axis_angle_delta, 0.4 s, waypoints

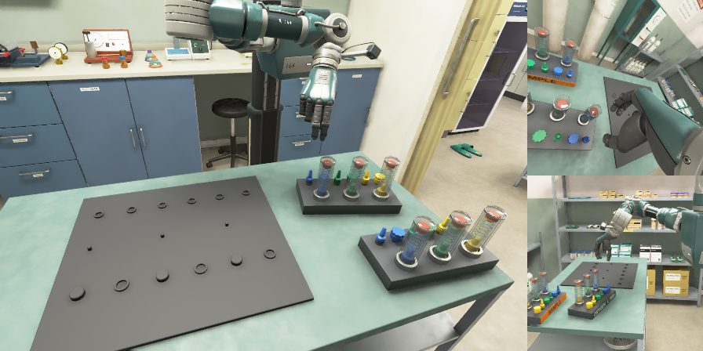R 465 -147 214, 1 1 -100, 73 -68 0, 45, tips 15 16 124, 24 76 125, 6 77 126, -10 40 63, -22 39 56. Base. Camera 952 -562 501, -72 39 -57, 45 89 4

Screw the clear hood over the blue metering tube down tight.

position: -4.4 -0.2 2.1; rotation: -0.03 0.02 1.00 10.0; gripper: 4.6; thumb: 0.0 0.0 0.0; index: -0.1 0.0 0.0; middle: 0.0 0.0 0.0; ring: 0.0 0.0 0.2; little: 0.0 0.0 0.3
base: 0.0 0.0 0.0
